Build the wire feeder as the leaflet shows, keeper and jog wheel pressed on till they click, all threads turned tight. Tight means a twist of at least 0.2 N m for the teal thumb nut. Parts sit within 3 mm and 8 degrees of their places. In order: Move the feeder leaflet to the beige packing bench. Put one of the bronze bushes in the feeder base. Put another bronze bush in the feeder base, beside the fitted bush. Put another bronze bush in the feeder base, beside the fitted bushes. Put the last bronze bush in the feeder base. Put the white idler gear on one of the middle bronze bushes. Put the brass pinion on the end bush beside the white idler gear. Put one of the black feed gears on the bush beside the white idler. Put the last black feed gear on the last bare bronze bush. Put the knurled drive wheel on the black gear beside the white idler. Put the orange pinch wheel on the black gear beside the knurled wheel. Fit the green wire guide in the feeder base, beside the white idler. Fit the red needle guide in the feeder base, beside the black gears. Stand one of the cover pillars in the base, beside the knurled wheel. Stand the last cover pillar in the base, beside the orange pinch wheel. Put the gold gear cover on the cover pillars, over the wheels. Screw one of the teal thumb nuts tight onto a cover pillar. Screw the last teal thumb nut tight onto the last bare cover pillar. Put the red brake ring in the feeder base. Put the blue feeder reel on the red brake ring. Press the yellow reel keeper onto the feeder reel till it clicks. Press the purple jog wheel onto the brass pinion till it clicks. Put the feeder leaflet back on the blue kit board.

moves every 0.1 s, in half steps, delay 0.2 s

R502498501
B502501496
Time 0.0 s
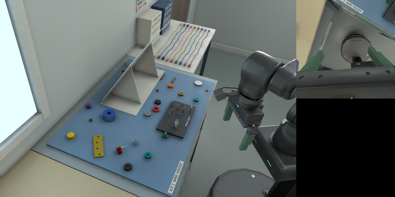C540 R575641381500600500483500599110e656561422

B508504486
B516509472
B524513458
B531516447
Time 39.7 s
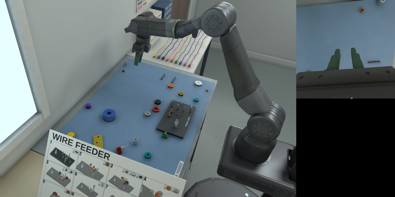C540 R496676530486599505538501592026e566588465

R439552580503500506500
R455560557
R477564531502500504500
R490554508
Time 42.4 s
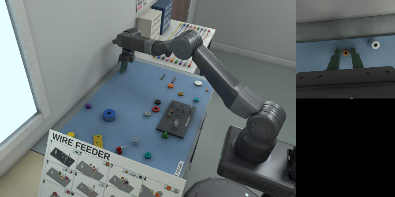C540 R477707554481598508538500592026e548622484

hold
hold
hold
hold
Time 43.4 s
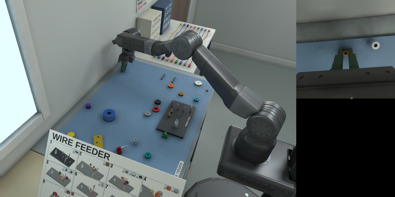C540 R477707554481598507538500592012e548622484

R538440455
R559444430
R575456414
R583466405
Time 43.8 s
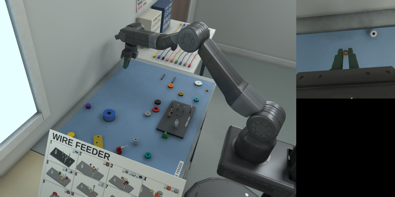C540 R485695546480598508538500592012e556605477

R584472403
R584478401
R585482402
R585486402
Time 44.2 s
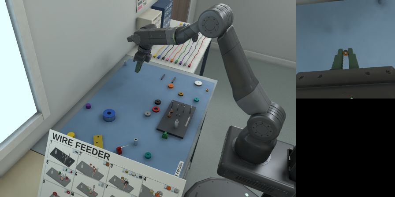C540 R500689528480598508538500592012e566588466

R585488402
R585492402
R585494402
R584496403
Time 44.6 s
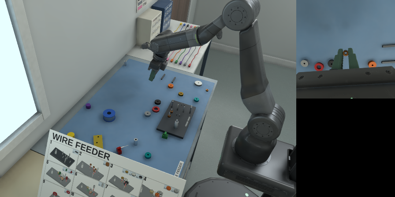C540 R519686507480598508538500592012e581573453

R584498403
R580504410
R572508420
R556516436
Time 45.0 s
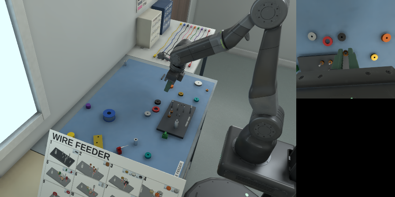C540 R537686486481598508538500592012e596564440

R542524453
R521526475
R507524492
hold
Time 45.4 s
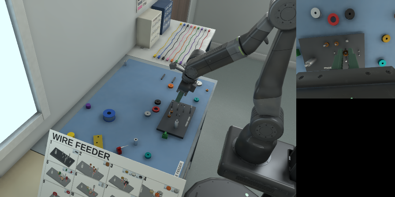C540 R548691474481598508538500592012e605561433

R500504500
hold
hold
hold
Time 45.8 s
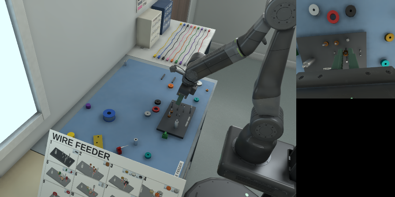C540 R548693474481598508538500592012e603562434

hold
R501500503
hold
R500500500
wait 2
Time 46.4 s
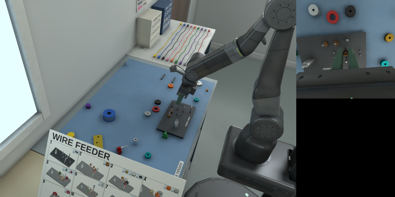C540 R548693474481598508538500592012e603562434

hold
R501502498
R501504498
R500506500
R500508500
R500510500
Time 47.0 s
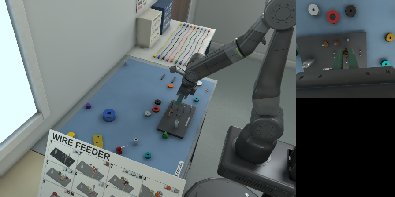C540 R548693474481598508538500592012e603562434

R501510498
R503510499
R502510501
R500510500
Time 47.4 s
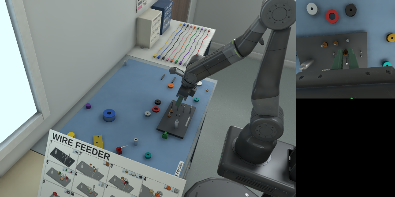C540 R548695474481598508538500592012e601562435

R500510500
R501510498
R501510498
R500508500
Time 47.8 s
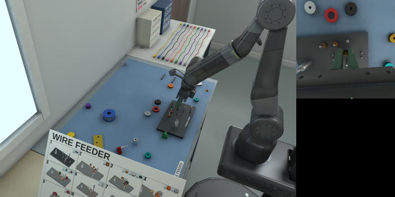C540 R548698474481598508538500592012e598563436

R500510500
R500510500
R501510498
R502510501
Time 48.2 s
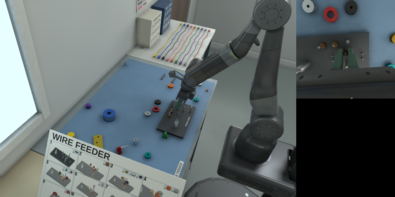C540 R548700474481598508538500592012e595564437

R502510501
R501510498
R501508498
R500506500
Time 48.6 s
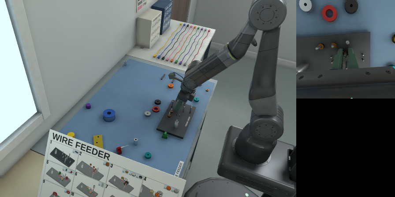C540 R548702474481598508538500592012e594565438

hold
hold
R500500500
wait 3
R501500498500500500510
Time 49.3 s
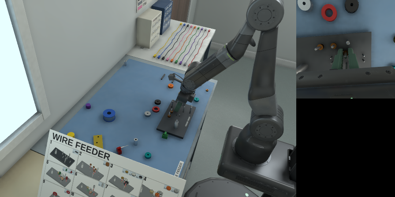C540 R548703474481598508538500592012e592565438

R501500498500500500508
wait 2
R502492501
R502478501
R503456502
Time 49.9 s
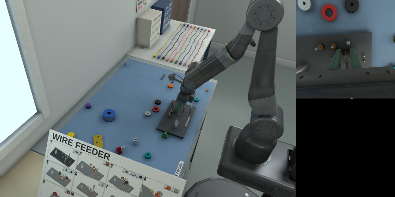C540 R548703474481598508538500592020e592565438

R509426505498500499500
R521408519498500496500
R545408545499500495500
R567422567498500492506
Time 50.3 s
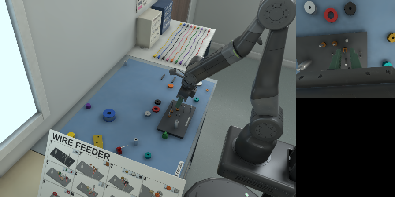C540 R549694474481598507538501592020e602562435

R582442582497500489500
R591466590495500488500
R595486595495500488500
R595504595496502486500
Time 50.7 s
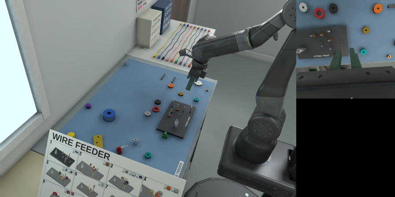C540 R562677487486599505538501593020e617559431

R593522594496502486500
R587540588497500489500
R575560574499500490500
R557572554499500490500
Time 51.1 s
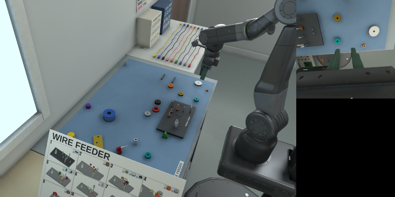C540 R582677507494600501539501592026e614561440

R531574530
R512566512
R504548500
R501528498
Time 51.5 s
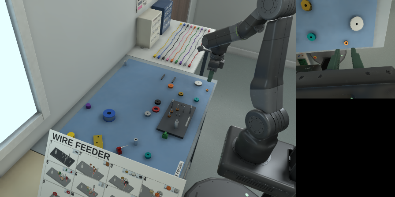C540 R593691520499600499538501592026e609565457

R501512498
hold
hold
hold
